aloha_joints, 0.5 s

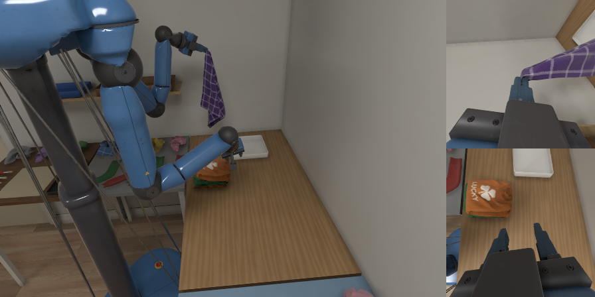R joints -2 -6 114 28 -81 -68, 480 -94 269, 40 49 -78, 90 -37 23, 50. L joints 11 26 140 3 -101 -103, 580 298 644, 91 12 -41, -42 15 -89, 2. Torso joints 839. Camera -32 -896 895, 43 74 -53, 85 -52 -5
[0.185, 0.459, 2.452, 0.050, -1.760, -1.791, 0.02, -0.040, -0.108, 1.997, 0.497, -1.413, -1.178, 0.53, 0.839]

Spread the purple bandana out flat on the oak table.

[0.181, 0.459, 2.453, 0.047, -1.759, -1.790, 0.00, -0.038, -0.109, 1.996, 0.499, -1.414, -1.181, 0.53, 0.839]
